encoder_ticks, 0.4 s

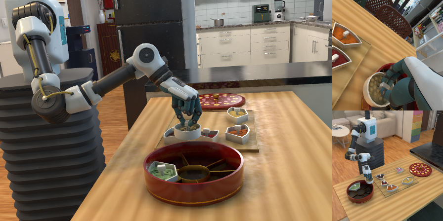R joints 12 39 107 21 -81 30, 489 -443 902, 0 -2 -100, 93 -38 1, 7, tips 15 35 123, 24 57 125, 6 58 125, -10 43 56, -22 42 51. Torso joints 339. Base. Camera 365 -1365 1215, 7 96 -28, 99 -9 -8
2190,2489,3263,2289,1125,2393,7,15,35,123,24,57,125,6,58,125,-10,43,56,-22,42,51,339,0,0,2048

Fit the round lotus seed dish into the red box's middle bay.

2269,2418,3156,2069,1012,2613,0,16,48,119,23,52,124,5,51,122,-11,43,56,-22,41,51,339,0,0,2048
